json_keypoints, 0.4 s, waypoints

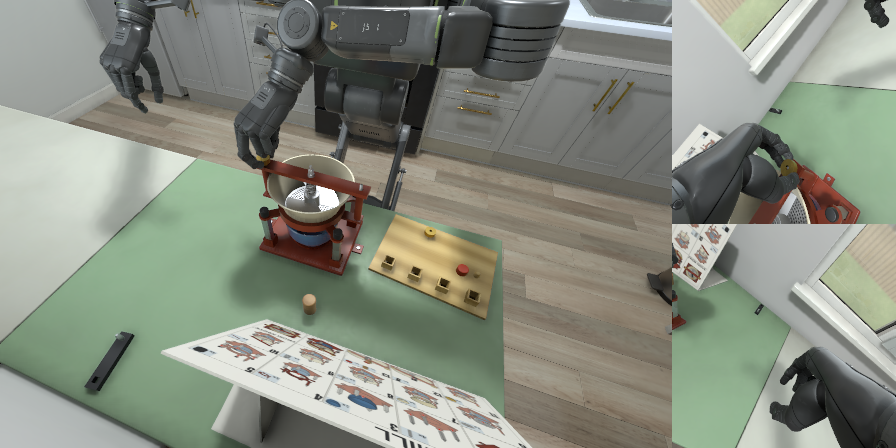R 413 -374 231, 0 0 -100, 100 -1 0, 16, tips 15 25 124, 15 69 125, 7 44 74, -10 40 66, -21 39 60. L 464 -83 203, 0 0 -100, -89 45 0, 16, tips 19 -31 124, 24 -63 126, 6 -61 125, -10 -41 57, -21 -40 52. Base. Camera 866 191 562, -62 -19 -76, -32 95 3
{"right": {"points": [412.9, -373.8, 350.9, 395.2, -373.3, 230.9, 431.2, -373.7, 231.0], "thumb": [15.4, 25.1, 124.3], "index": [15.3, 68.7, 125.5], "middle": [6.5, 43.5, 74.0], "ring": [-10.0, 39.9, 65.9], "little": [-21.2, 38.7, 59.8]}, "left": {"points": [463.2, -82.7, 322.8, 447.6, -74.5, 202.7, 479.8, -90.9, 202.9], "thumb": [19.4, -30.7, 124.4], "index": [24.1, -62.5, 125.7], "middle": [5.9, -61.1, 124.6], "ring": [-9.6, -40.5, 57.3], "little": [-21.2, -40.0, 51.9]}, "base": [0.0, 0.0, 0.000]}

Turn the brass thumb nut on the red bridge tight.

{"right": {"points": [412.8, -373.9, 350.8, 395.2, -373.4, 230.7, 431.3, -373.8, 230.9], "thumb": [15.3, 25.3, 124.3], "index": [15.7, 68.5, 125.3], "middle": [6.5, 43.7, 73.5], "ring": [-10.0, 39.9, 65.8], "little": [-20.9, 38.6, 59.9]}, "left": {"points": [463.9, -82.6, 322.6, 455.6, -77.1, 202.5, 473.0, -87.8, 202.6], "thumb": [17.3, -69.6, 105.3], "index": [20.1, -41.2, 116.6], "middle": [4.9, -44.8, 116.3], "ring": [-10.6, -42.6, 56.1], "little": [-21.5, -41.6, 51.5]}}
